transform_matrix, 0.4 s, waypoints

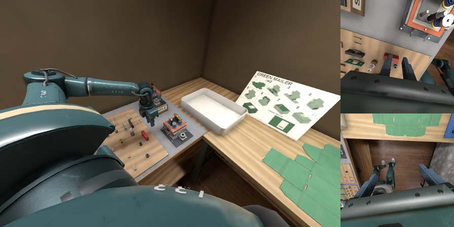R 367 -310 493, 0 0 -100, 0 -100 0, 110. L 374 409 116, 1 1 -100, -19 -98 -1, 26. Base. Head 38 42. Camera 95 52 582, 58 46 -67, 62 -79 0
right matrix: 1.000 -0.002 0.000 0.367 -0.002 -1.000 0.000 -0.310 0.000 0.000 -1.000 0.493; gripper: 0.110
left matrix: 0.982 -0.188 0.014 0.374 -0.188 -0.982 0.007 0.409 0.012 -0.009 -1.000 0.116; gripper: 0.026
base: 0.000 0.000 0.000
head: 0.664 0.734

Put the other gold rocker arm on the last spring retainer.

left matrix: 0.599 -0.801 0.013 0.306 -0.801 -0.599 0.002 0.452 0.006 -0.012 -1.000 0.085
head: 0.662 0.733
